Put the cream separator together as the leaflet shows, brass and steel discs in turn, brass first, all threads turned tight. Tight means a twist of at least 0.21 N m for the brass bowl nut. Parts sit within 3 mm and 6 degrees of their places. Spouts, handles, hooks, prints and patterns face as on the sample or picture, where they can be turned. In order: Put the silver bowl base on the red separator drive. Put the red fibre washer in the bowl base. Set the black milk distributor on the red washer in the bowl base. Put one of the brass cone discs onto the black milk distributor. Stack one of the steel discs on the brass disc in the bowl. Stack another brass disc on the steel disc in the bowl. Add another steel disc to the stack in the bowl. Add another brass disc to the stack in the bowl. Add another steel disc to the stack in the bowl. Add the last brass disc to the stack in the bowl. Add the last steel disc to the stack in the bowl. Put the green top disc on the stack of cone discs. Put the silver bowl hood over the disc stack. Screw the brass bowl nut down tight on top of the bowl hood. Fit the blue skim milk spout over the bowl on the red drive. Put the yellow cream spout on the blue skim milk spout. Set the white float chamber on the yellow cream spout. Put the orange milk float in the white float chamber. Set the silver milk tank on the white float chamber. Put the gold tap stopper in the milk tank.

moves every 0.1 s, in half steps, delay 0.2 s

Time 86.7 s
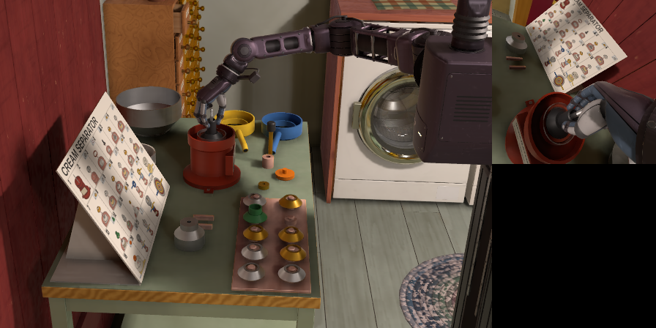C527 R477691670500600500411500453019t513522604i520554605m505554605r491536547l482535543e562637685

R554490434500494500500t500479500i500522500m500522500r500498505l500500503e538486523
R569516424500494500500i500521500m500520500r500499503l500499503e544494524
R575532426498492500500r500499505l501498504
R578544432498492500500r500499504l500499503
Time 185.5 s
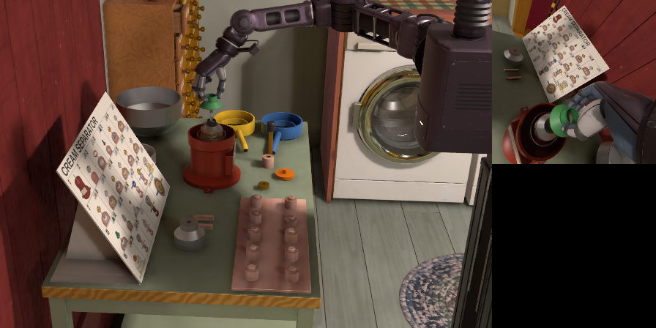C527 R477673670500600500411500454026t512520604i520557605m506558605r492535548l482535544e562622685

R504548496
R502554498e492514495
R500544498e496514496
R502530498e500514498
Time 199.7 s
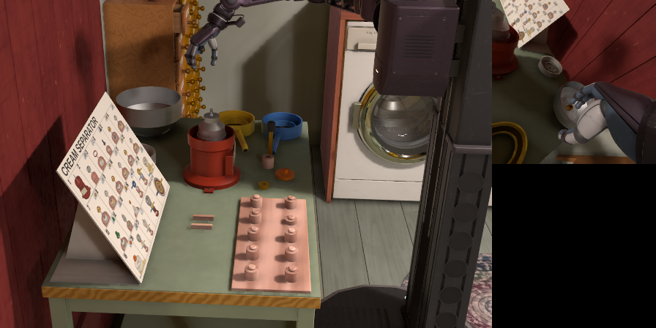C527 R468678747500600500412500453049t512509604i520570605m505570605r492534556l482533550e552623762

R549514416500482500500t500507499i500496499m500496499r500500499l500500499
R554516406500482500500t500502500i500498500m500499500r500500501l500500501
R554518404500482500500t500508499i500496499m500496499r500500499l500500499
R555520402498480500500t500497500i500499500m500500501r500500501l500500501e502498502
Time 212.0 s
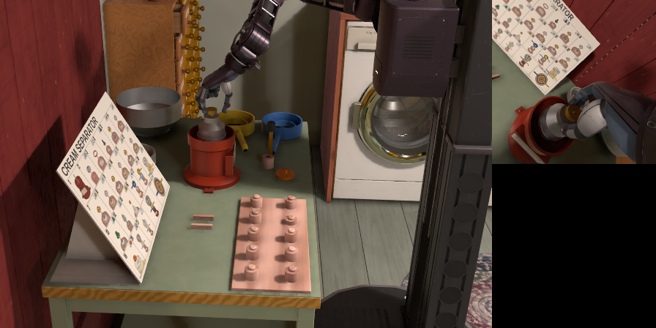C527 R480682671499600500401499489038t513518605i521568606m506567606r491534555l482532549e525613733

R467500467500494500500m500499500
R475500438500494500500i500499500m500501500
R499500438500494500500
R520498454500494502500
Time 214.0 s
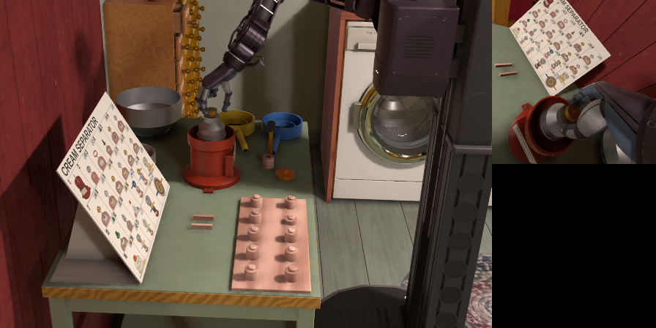C527 R480682672499600500406499466038t513517605i521568606m506568606r491534555l482532550e527611736

R475500460502494500500i499494499m500499500
R490500433502494500500i500499500
R513500439500494500500
R530496458498494500500t505506500e493496485
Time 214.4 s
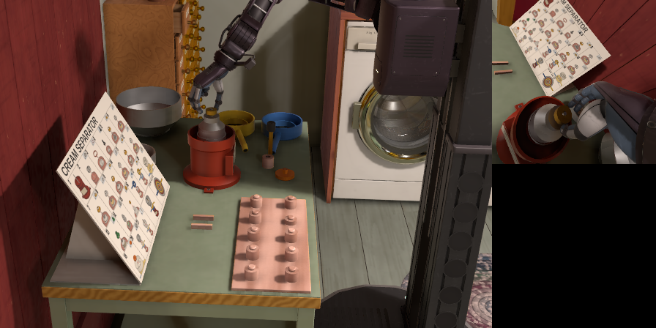C527 R474682671500600500407500462034t511515605i520560605m505561605r491534555l482532550e527611735

R534498501500494500500t505509500e509494515
R529500539500494500500t501503500e524492542
R509500561500494502500
R487500561500494500500m500499500
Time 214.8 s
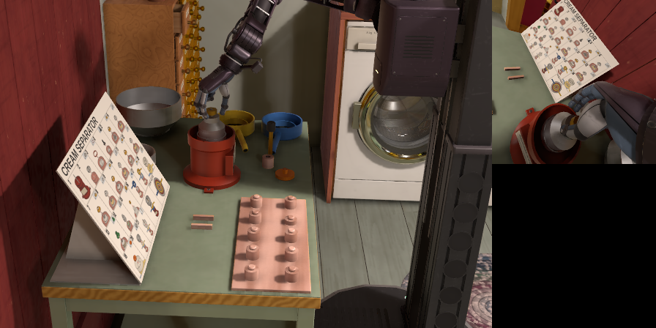C527 R480682666500600500409500458032t513517605i520562605m505561605r491534555l482532550e525611732

R473500536502496498500t500499500m499493499
R468500499500496500500i498492499m500496499
R480498456500494500500i499494499m500499500
R498500434500494500500i500499500
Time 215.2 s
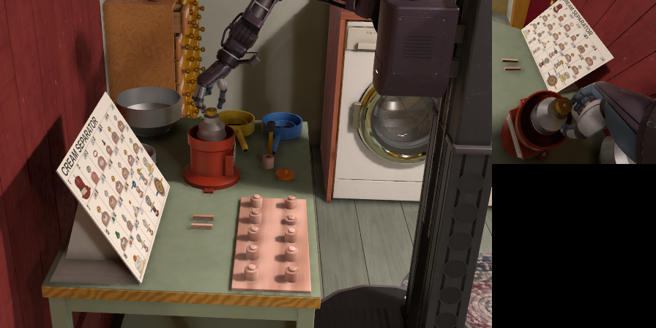C527 R476682676500600500411500454033t513517605i520564606m505562605r491534555l482532550e529610739

R519498441502494500500e483498468
R535498463500494502500t504506500e495496490
R534500503500494502500t504509500
R524500542500494500500t501503500
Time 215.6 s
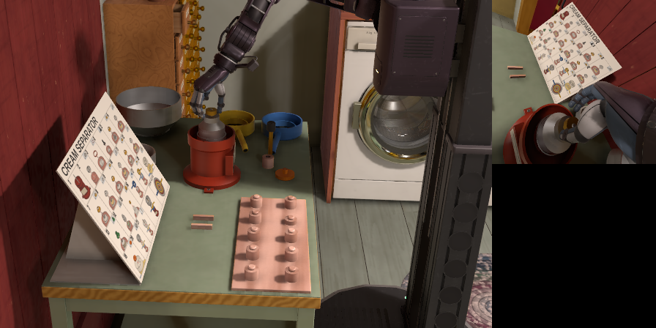C527 R477682665500600500413500450037t511513605i520562605m505562605r491534555l482532550e525610732

R501498562500494500500
R479498558500494500500
R467500531500494500500m499492498
R468500495500494500500t500499500i498492499e489512487
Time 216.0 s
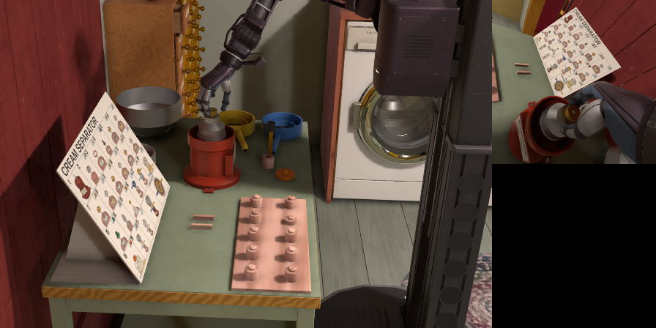C527 R479682672499600500416499446037t513517605i521567606m506567606r491534555l482532550e529609738

R484500454500494500500i499494499m500499500
R506500434502494500500i500499500m500501500
R527498442502494500500
R539498465500494500500t505506500
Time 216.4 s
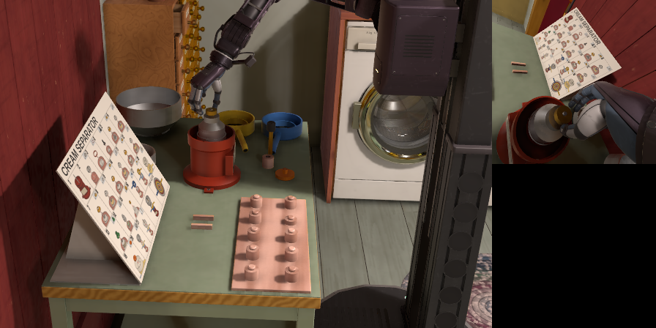C527 R474683670500600500418500442034t511514605i520561605m505561605r491534555l482532550e527611736

R532500507498494500500t504509499
R518500546498494500500t501503499
R495498562500494500500e525486536
R475498554500494500500t499499500e515484517
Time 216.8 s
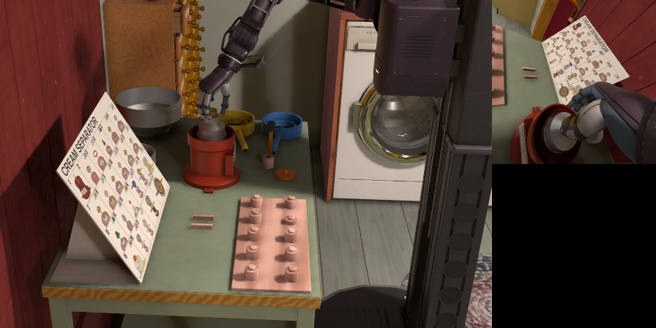C527 R480683667500600500421500438032t513517604i520561605m505562605r491534555l482532550e527611735

R464500527502494500500m499492499
R466502497502494500500i498492499
R481500484i498493499m500499500
R493498487i500499500
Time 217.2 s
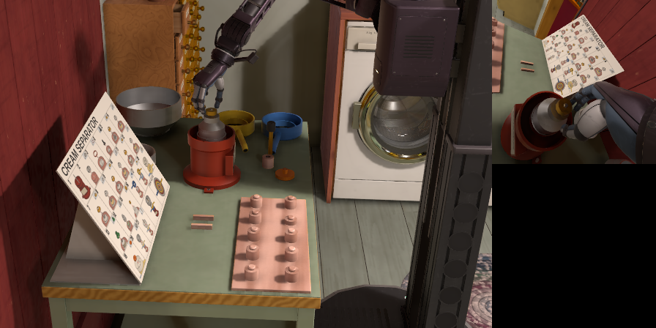C527 R475682675500600500424500435033t513517604i520564606m505562605r491534555l482532550e530609739

hold
hold
R511500469500498500500i500501500
R521500442500496500500
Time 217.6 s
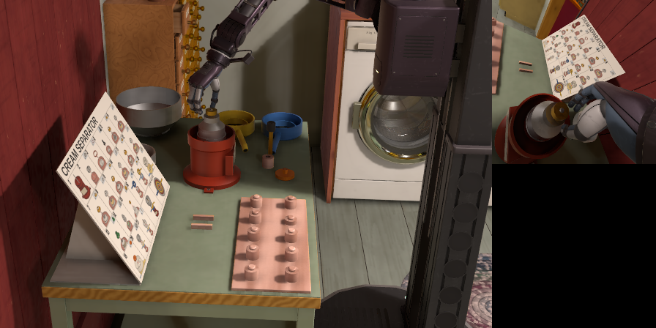C527 R473682673500600500425500434032t512517604i520561605m505561605r491534555l482532550e528609736

R535500445500494500500
R543498470498492500500t505505500
R531498511500494500500t505509500e514490521
R512498547500494500500t502503500e525498540
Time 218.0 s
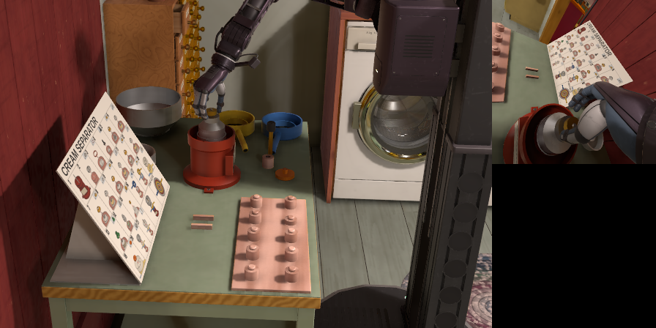C527 R478683665500600500427500431037t511513604i520562605m505562605r491534555l482532550e526610733

R487498559500494500500t500501500e523512540
R467500551500494500500t499499500
R462502521502494500500m499493499
R469502487500494500500i498492499
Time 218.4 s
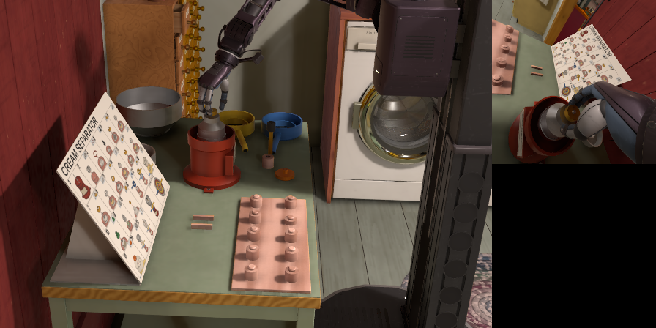C527 R479682673500600499431499428037t513517604i521567606m506567606r491534555l482532550e529610739

R494500453500494500500i499494499m500499500
R519498437502494500500i500499500
R538498449502494502500e492486481
R544498474500494502500t505506500e504486502
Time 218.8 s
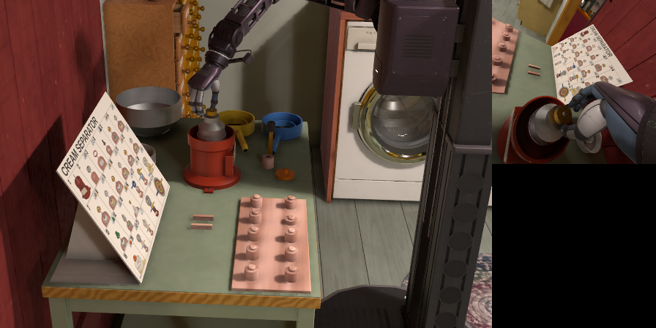C527 R474683670500600500434500425034t510515604i520561605m505561605r491534555l482532550e527612736

R531498515498494500500t505509500e516490523
R508500547498494500500t502503500
R481500559500494500500
R462500547502494500500t499499500
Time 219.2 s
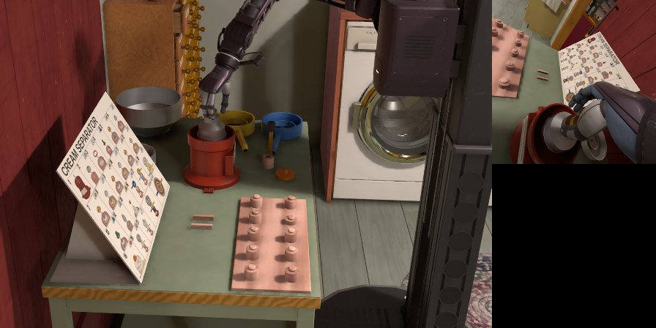C527 R481683668500600500437499422032t513517604i520562605m505561605r491534555l482532550e527609736

R458502517502494498500
R471502483500494498500i498492499
R500500452500494500500i499494499
R525498440500494502500i500499500
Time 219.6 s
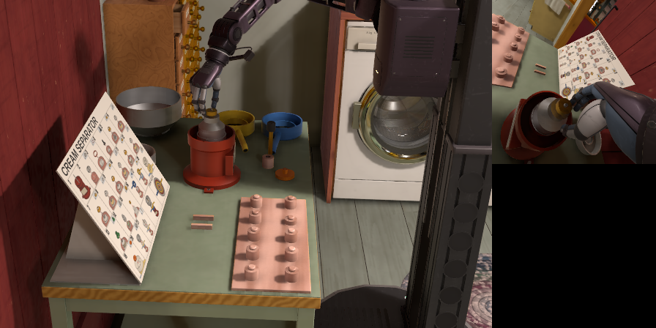C527 R474683674500600500441500419033t513517604i520564605m506562605r491534555l482532550e529613739

R544498456500494502500e494472481
R548498480500494500500t505506500e504476500
R527498516500494500500t505509500
R502500546500494500500t502503500
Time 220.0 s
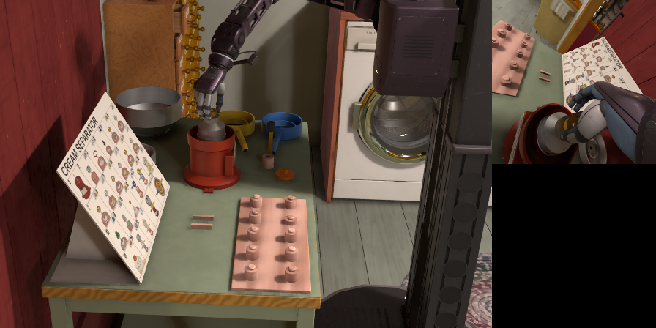C527 R479683666500600499445499417036t511513605i520561605m506562605r491534555l482532550e526611734

R475500556500494500500
R456500542500494500500t499499500
R457502512502494498500i499498500
R473502482500494500500i498492499m499496499
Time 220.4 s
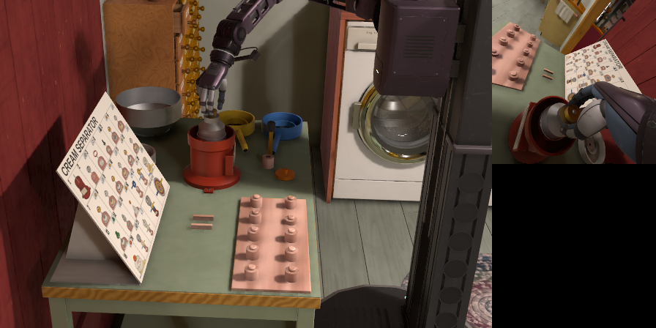C527 R478682673499600499449499414037t513518605i521567606m506567606r491534555l482532550e529613740

R504500452500494500500i499493499m500499500
R531498442502494500500i500499500e486478473
R548496460502494500500m500501500
R552498484500494500500t505505500
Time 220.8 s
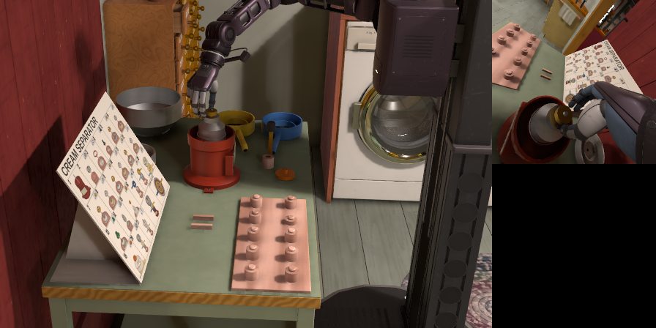C527 R475683669500600500453500412033t510515605i520560605m505561605r491534555l482532550e527617737

R527498518498494502500t505509500i500501500
R496500546500494500500t502503500
R467502551500494500500t500501500
R451500536500494500500
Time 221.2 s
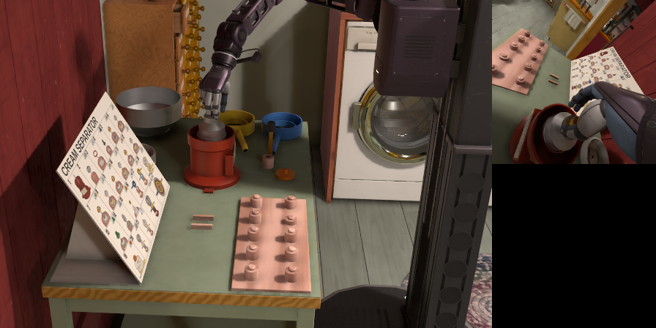C527 R482683669499600500457499410032t513517605i520562605m505562605r491534555l482532550e528614738

R455502508500494500500m499493499
R476502478500494500500t500499500i498492500
R510500453500494500500i499494500m500499500e484488473
R539498445502494500500i500499500
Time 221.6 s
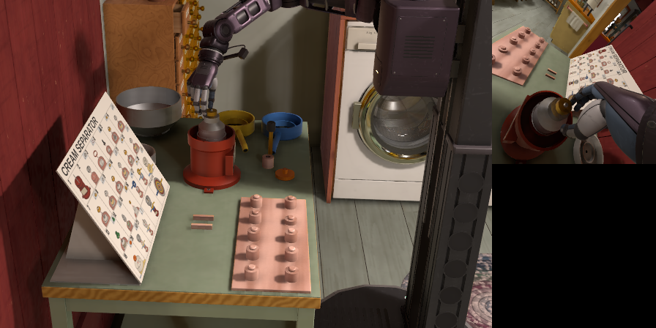C527 R473683674500600499461499408033t513517605i520564605m505562605r491534555l482532550e528620739

R551496464502494500500
R551498490500494500500t505506500
R524498522500494500500t505509499
R492500545500494500500t501503500
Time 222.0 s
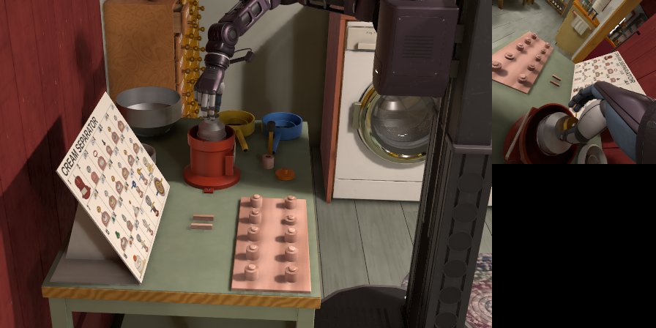C527 R480683666500600500465500406037t511512605i520561605m505561605r491534555l482532550e526617735

R462500545500494500500
R447500530500494500500t499499500
R454500502500494500500
R476500476500494500500i498493499m500496499
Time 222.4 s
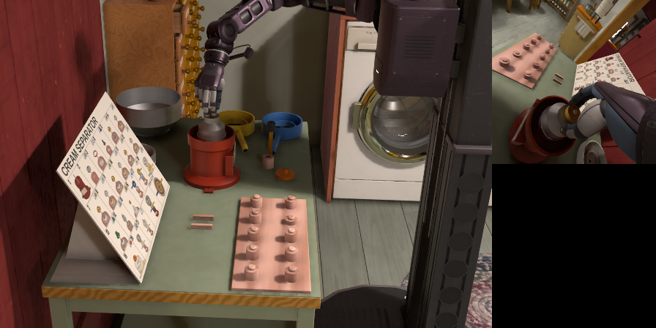C527 R478683673500600499470500405037t513517605i522566606m506567606r491534555l482532550e529620740

R514500455500494500500i499494499m500499500
R544498452502494502500i500499500
R557498471500494502500e505476508
R551498494500494500500t506506500
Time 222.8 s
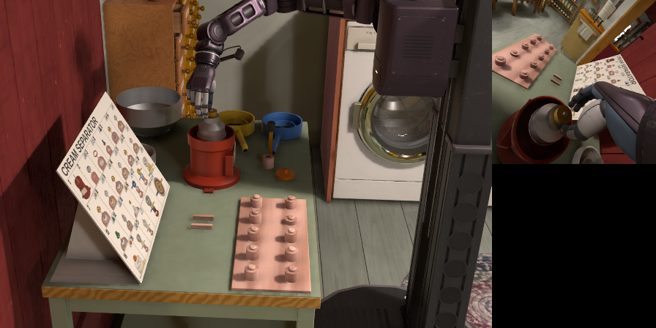C527 R475683668500600499474500403034t511515604i520561605m505561605r491534555l482532550e526623735

R511496513500494500500t506509500
R474498524500494500500t502503500
R470502518
Rt499499500
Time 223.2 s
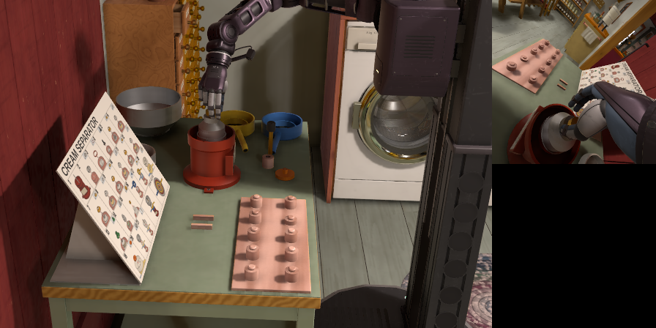C527 R480683668499600500479500402032t513517604i520561605m505561605r491534555l482532550e527620737

R500498498
hold
hold
hold
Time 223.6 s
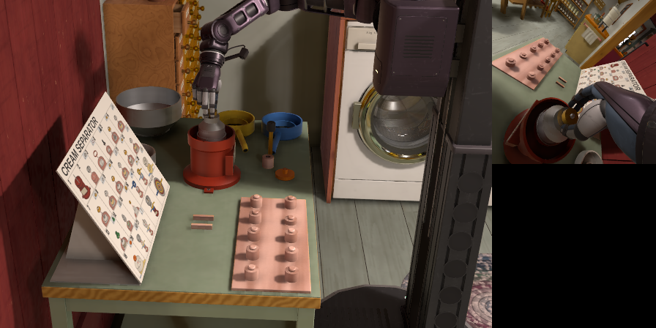C527 R478683670500600499480499402032t513517604i520561605m505561605r491534555l482532550e527622737

R500498498
R500498498
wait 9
Rt500512500i500489500m500489500
Rt500506499i500497499m500497499
Rt500501500i500496500m500496500
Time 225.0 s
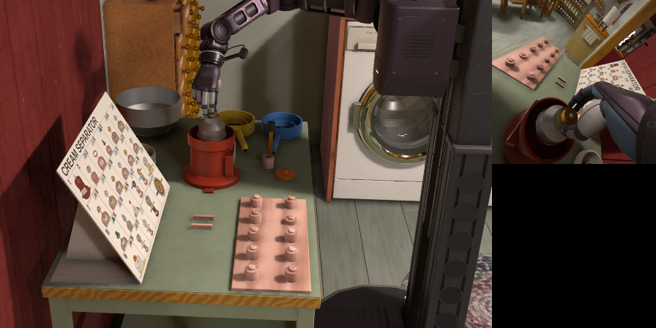C527 R477683670500600499480499402032t513517604i520561605m505561605r491534555l482532550e527622737

R502500498t500507498i499496499m500496498
Rt501517496i499490498m500491497r500500498l501501498
Rt502526492i498487496m499487495
R502498498500518500500t502526491i498487496m499487495r500500497l501500498
R502498498500548500500l500500498
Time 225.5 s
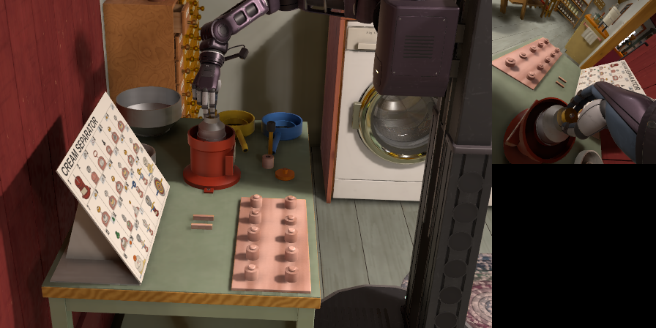C527 R477683670500600499480499402023t513521604i520555605m506556605r491534555l482533550e527622737

R500498498502564500500r500500498e504428496
R500498500500562500500t505525491m500486495r500500498l500500498
R500500500500558500500r500500498e500438480
R502500500500560498500t507525491m499486494r500500498l501501498e502490500
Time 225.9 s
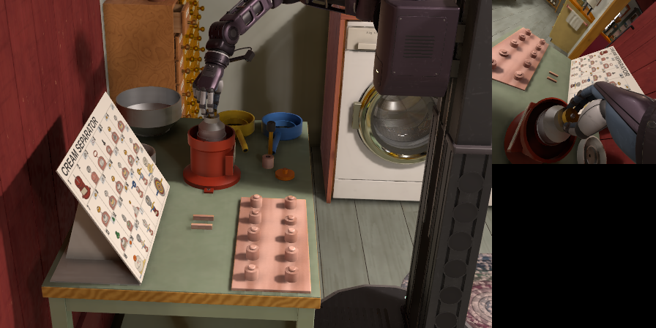C527 R478683670500600500454500411021t510522604i520554605m505557605r492534552l482533547e527614737

R500500502500568500500
R498500502500574502500t509524491m498484493r500501498l500501498
R498500502502578502500
R498498504502582500500
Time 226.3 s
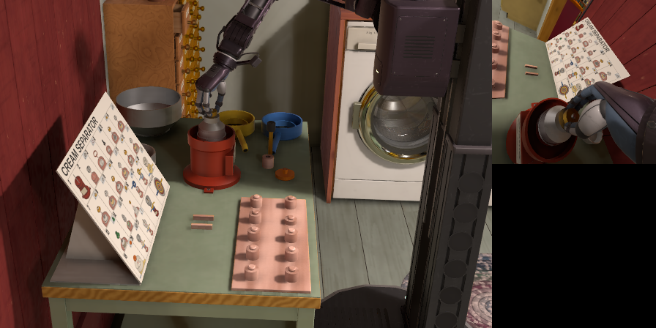C527 R478683670500600500421500439020t509523604i521553605m506558606r492534550l482534545e527609736

R498498504500584500500e479512464
R499498506500568500500t510524491m499483493r500501499l500501499e480494456
R501498506502538500500
Rt514524491
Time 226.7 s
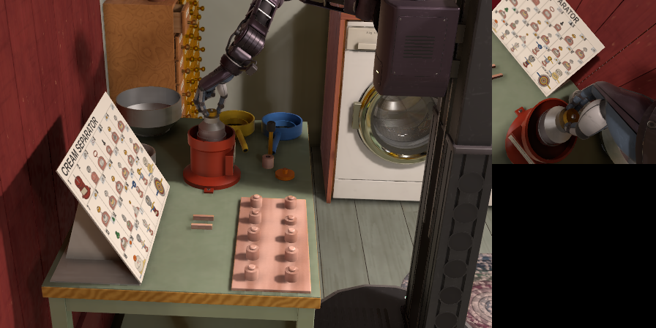C527 R477683669500600499401500489020t508523604i521552605m505558606r492534548l482534544e524614731

hold
Rt516525491r500501499
R501498506500500500500t509514496i498494498m500490496r500501500
R501498506500490500500t500501500i500499500m500499500r500499500
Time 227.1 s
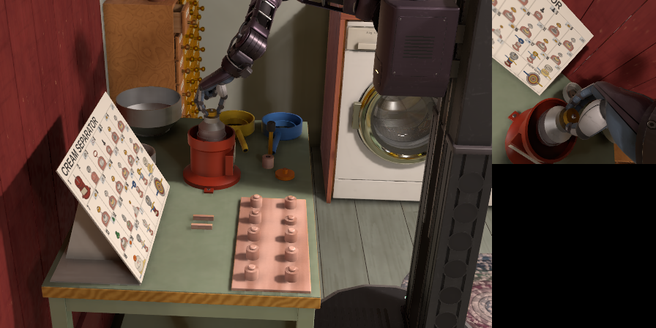C527 R477683669499600500400499504019t506523604i522552605m505558606r492535547l482535543e523612728

R501500506502470498500t499498500i500502500m500502500r500499500
R501500506502442498500t499496500i500504500m500504500
R502500504500422498500t500496500i499504500m500504500e521486536
R502500502500414498500m500502500
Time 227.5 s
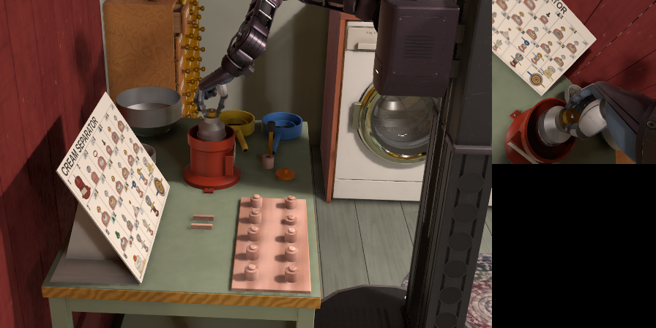C527 R477683669499600500400499494023t507521604i523554605m505560606r492535547l482535543e524612730

R500498500500428500500m500499500
R500498498500460502500
hold
hold
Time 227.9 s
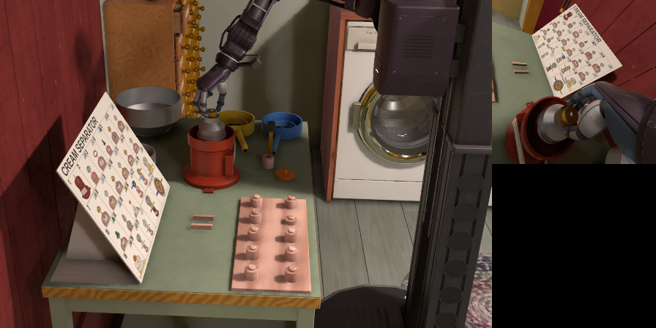C527 R477683671500600500418500443030t506518604i522558605m505563606r492535547l482535543e527609735

Rt506505500i498495500m500494499r500499508l501498507
Rt506511500i498494500
Rt505508501i498499500m500494500
Rt502503499i499496499m500498499
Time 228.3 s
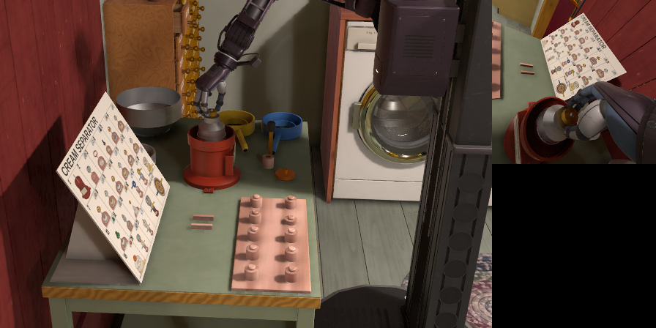C527 R477683670500600500421500438028t508518604i522557605m505560606r492534549l482534544e527608735

Rt503512496i498491497m500493497r500500499l500500499
Rt503521492i498486496m500489495r500500497l500500498
Rt503524491i498485495m500488495
R502498498t503525491m500488495r500500498l500500498
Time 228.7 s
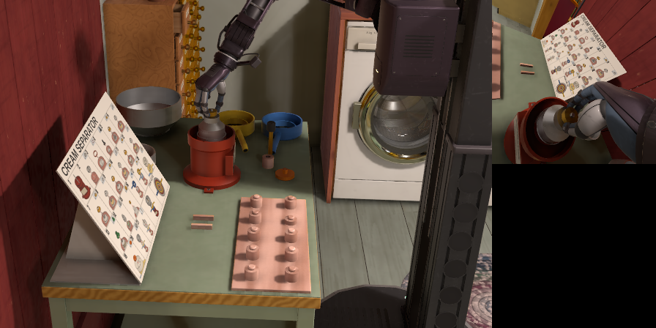C527 R477683670500600500421500438023t511521604i520556605m505557605r492534554l482533549e527608735

Rt504524492r500500498l500500498
R502498498500506500500t505521493i497487496m499489496r500500498
R502498498500514500500t504516495i498489497m499491497r500500498l501501498
R502498498500520500500r500500498
R502498498500522500500t505519494r500500498l500501498
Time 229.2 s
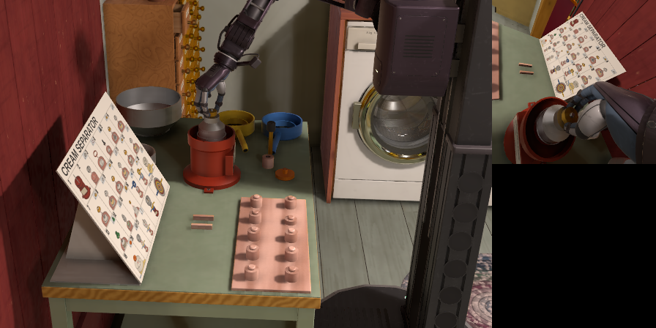C527 R477683670500600500420500440021t509522604i521555605m505557605r492534551l482533546e527608735

R502498498500522500500t506522493i497488496m500489496r500501498
R502498498500520500500t506525492i497487496m499487495e497500494
R500498500500520502500m499487495l500501499
R500498500502520502500t506524492r499501499
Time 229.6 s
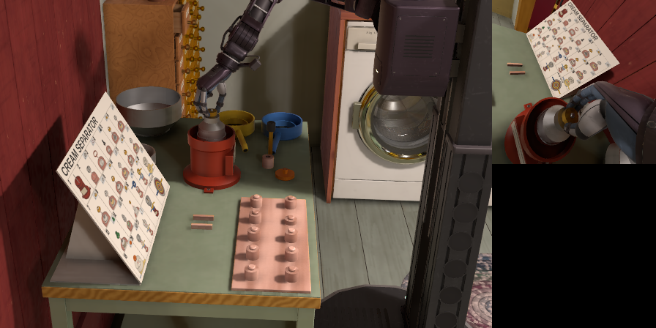C527 R477683670500600499412500453021t509522604i521554605m506557605r492534548l482534544e527610736

R500498502502522500500
R500498502500522500500
R500498502500522500500
R500498502500522500500t509524491m499486494r500501500
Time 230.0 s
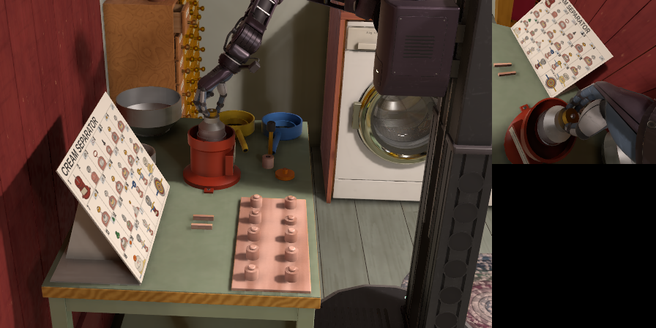C527 R478683670500600500406500466020t507523604i521553605m505557605r491535547l482535543e526611734

R500498504502520500500
R502498504502522500500
R502498504500522500500
R500498504500522500500t511523492i497490497m499484494
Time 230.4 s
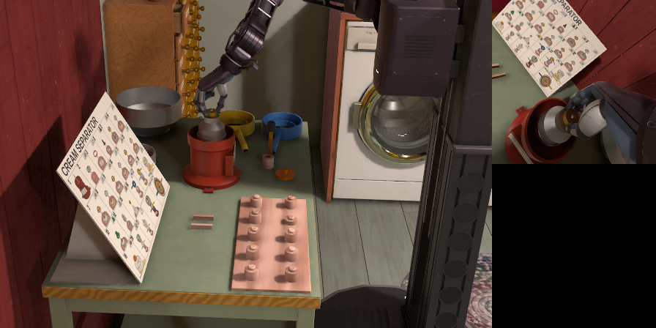C527 R478683669500600500402500480020t507523603i521552605m505558606r491536547l482535543e525612733

R500498504502522500500e493496485
R500498504502522500500
R500498504500522500500
R502498504500522500500t512523492i496489496m500485494
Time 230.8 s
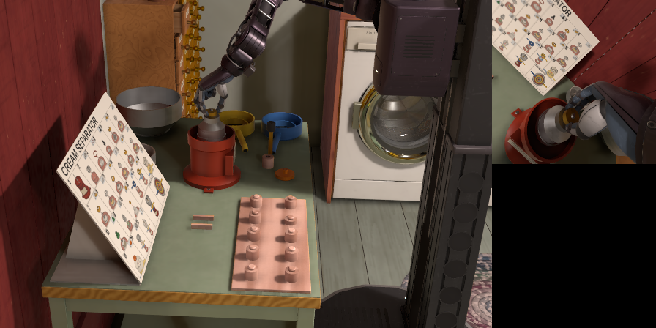C527 R478683669499600500400499494019t506524603i522553605m504558606r491536547l482535543e524613730

R502498504502516500500
Rt514523492
hold
hold
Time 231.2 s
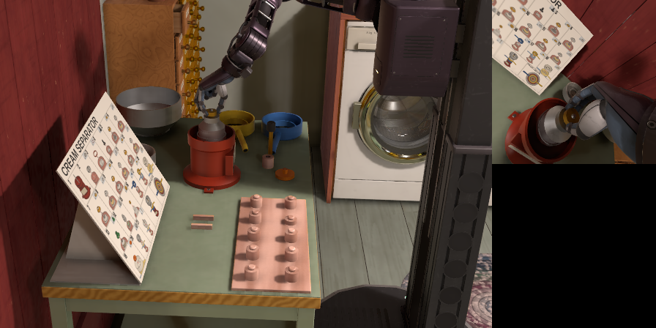C527 R478683669499600500400499505019t506524603i522552605m505558606r491536547l482535543e523613728

Rt509513497i497494498m500491497
Rt501501500i500499500m500499500
R499496506t500498500i500502500m500502500
R501492506t500496500i500504500m500504500
R502478504500498500500t502494500i500509499m500507499r500500501l500500501
R506464504500492500500t504495500i499509499m500503499l500498502
R516464519500480500500t505497501i497506500r500498505l501498505e523470534
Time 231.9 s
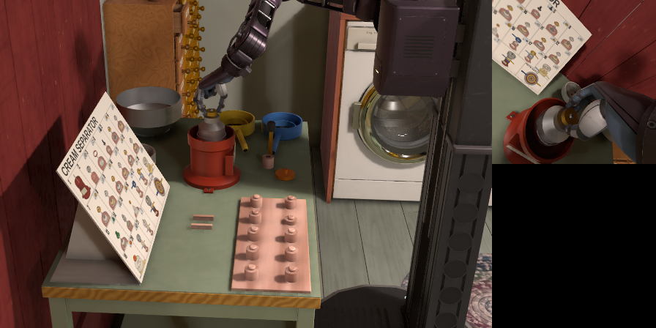C527 R477682670499600500400499506025t506521604i523556606m505560606r491536547l482535543e523612728

R527476536500468500500t504499501i497501500m500498500r500499503l500499503e537478559
R534492549500462498500r500497504
R536504551500462498500t502500500r500498503l500500501
R536510547500462500500i500499500
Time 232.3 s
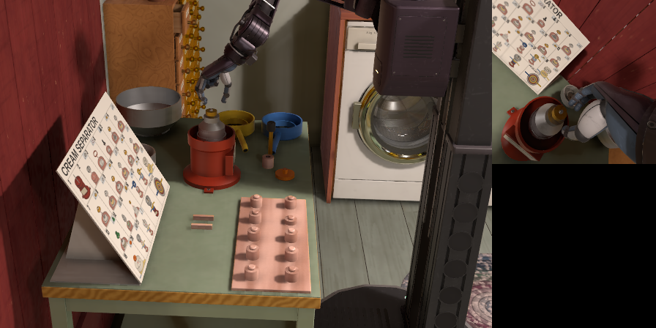C527 R480676675499600500400499493035t511516604i521564605m505563605r492535551l482533547e528608736

R536514543500462500500l500500501
R538518543500460500500r500501501l500500501
R540522544500460500500l500500501e554518553
R541524542500462500500r500501501e554524549
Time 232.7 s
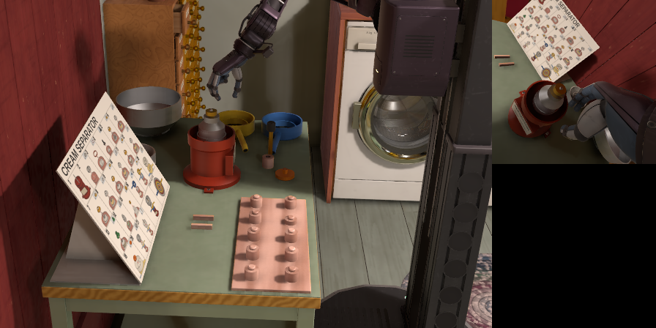C527 R487678685499600500406499465034t512516604i520562605m505562605r492533554l482533548e538609750

R541524540500462500500l501500501e552526545
R539524539502462500500e553530541
R539528539502460500500e549530534
R541530538502460498500l500499501e548530530
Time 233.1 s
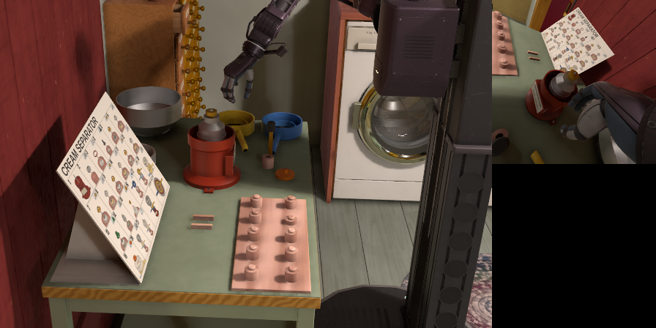C527 R496683694499600499420499441034t512516604i520562605m505562605r492534555l482533549e549613760

R541528538500460500500
R541530536500460500500
R539530535500460500500
R539530533502460500500
